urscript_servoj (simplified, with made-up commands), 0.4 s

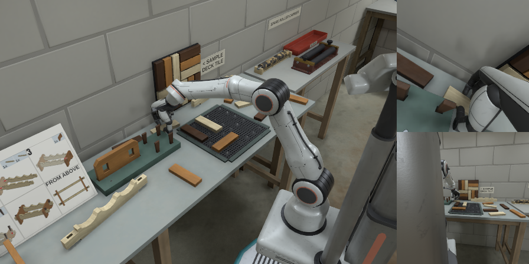R joints 8 29 83 -29 41 19, 783 -120 860, -1 0 -100, 90 -43 -1, 21, tips 23 34 155, 25 91 156, 9 62 98, -14 58 87, -31 57 79. Torso joints 356. Base. Camera 37 882 1787, 38 -70 -61, -88 -48 -1
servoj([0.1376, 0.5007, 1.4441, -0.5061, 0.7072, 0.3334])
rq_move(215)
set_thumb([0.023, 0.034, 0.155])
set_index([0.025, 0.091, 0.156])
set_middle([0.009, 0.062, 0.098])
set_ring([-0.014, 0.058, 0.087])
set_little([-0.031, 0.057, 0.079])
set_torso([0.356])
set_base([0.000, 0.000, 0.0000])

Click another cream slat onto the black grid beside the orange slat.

servoj([0.1416, 0.4708, 1.3902, -0.4790, 0.7938, 0.2485])
rq_move(243)
set_thumb([0.024, 0.044, 0.152])
set_index([0.027, 0.082, 0.153])
set_middle([0.009, 0.063, 0.094])
set_ring([-0.015, 0.060, 0.083])
set_little([-0.030, 0.058, 0.076])
set_base([0.000, 0.000, -0.0001])
